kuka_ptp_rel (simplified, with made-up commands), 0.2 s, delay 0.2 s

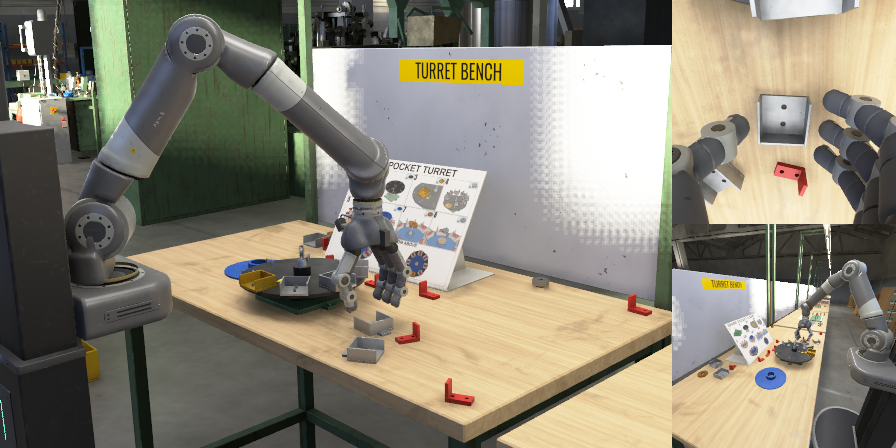R joints 35 26 3 107 -16 55 -39, 495 -281 926, 0 0 -100, 99 -12 0, 66, tips 0 -45 176, 30 44 178, 0 44 178, -30 43 178. Torso joints 725. Base. Camera -564 -1423 1450, 63 74 -23, 76 -65 -3

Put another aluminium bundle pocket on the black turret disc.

PTP_REL {A1 -0.03, A2 0.89, A3 -0.03, A4 0.27, A5 0.33, A6 -1.39, A7 0.46}
GRIP(66.3)
